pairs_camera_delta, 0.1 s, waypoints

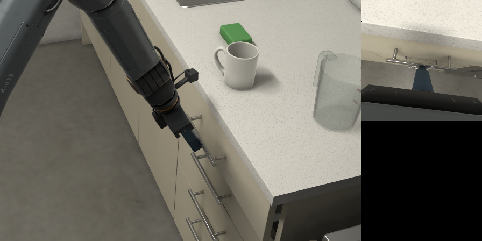R 36 62 1516, 40 60 70, 34 61 -72, 0. Camera 1794, 5 -77 -63

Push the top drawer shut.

position x=+17 y=-3 z=+5 rotation rx=+0.1 ry=+0.1 rz=-0.2
